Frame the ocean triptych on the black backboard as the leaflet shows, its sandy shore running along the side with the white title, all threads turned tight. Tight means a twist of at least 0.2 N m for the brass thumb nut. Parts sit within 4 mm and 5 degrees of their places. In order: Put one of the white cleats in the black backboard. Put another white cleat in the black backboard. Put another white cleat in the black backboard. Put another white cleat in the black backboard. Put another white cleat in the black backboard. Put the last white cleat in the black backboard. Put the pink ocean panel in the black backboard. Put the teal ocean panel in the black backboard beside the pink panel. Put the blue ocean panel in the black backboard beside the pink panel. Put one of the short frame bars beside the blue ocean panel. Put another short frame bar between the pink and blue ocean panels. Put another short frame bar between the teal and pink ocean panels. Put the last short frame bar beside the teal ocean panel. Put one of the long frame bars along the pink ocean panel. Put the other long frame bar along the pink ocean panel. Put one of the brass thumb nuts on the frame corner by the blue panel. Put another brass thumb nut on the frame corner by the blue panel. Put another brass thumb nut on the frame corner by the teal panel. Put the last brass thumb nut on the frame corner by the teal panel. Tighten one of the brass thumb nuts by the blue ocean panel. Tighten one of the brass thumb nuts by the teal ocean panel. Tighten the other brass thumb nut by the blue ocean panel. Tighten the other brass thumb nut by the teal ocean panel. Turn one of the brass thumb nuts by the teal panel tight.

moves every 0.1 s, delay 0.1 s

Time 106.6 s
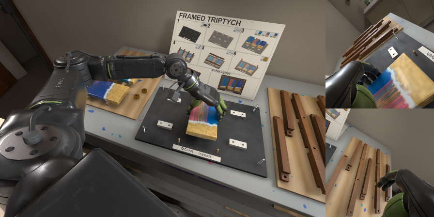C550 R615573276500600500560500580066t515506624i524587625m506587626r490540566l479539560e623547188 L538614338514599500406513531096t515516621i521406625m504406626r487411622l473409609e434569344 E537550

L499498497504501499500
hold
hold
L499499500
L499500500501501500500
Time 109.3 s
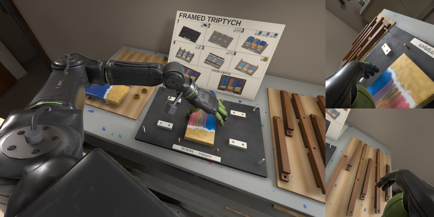C550 R615573277500600500560500580066t515506624i524587625m506587626r490540566l479539560e623547188 L538619337517598510407512535096t516518620i521391622m504391624r488391620l472394601e433570344 E537550

L499486500t498499500
L497477501
L494468503500498500500t499501500r500499500l500499499
L483469511499492500500
L468476523498485499500t500501499i500499499m500499499r500498499
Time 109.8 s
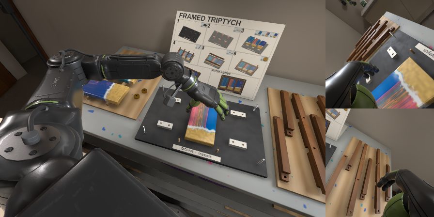C550 R615573276500600500560500580066t515506624i524587625m506587626r490540566l479539560e623547188 L537609338517598511407513533096t515515621i521391622m504391624r488390620l472393600e432567344 E537550

L458485531498480499500l500499499
L454493535498478499500l500499500
L453498536498478499500t500502499i500499499m500499499l500499499
L454499535498478499500i500498499m500498499r500499499l500499499
L454498535498478499500
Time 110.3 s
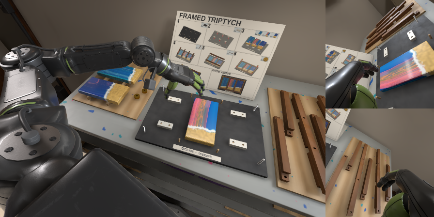C550 R615573277500600500560500580066t515506624i524587625m506587626r490540566l479539560e623547188 L515602355514598513401515498096t515516620i521390621m504390623r488388619l471391599e411560334 E537550

L454498535498478499500t500502499m500498499r500498499l500496497
L453498535498478499500i500499500l500496498
L454498535498478499500t500502499i500498499m500498499l499495496
L454498535498478499500l499498498
L454499535498478499500r500499499l500498499
